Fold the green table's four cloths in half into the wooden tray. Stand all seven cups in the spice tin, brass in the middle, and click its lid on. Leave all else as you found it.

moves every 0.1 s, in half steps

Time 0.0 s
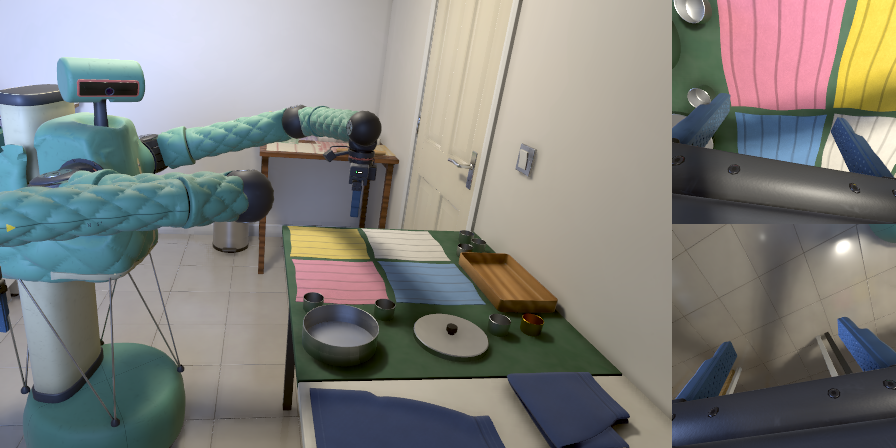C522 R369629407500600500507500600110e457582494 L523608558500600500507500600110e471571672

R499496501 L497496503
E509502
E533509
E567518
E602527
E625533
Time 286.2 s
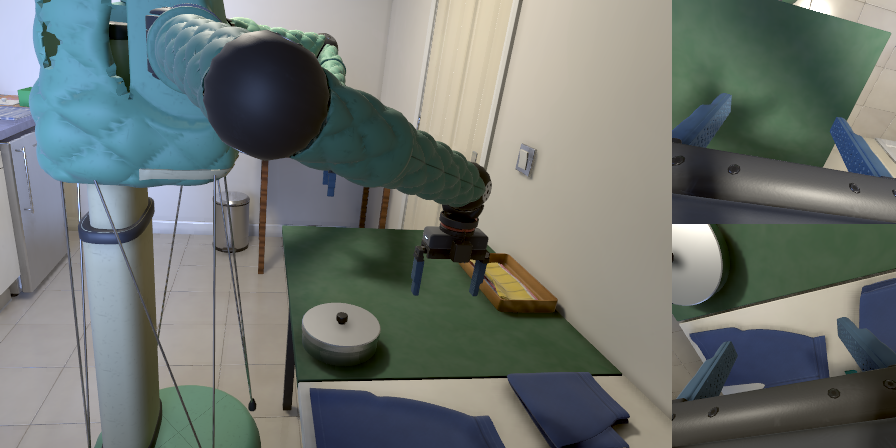C522 R563612455500600500599500514109e482515367 L504612606500600500486500599108e486513723

hold
hold
hold
hold
hold
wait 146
done
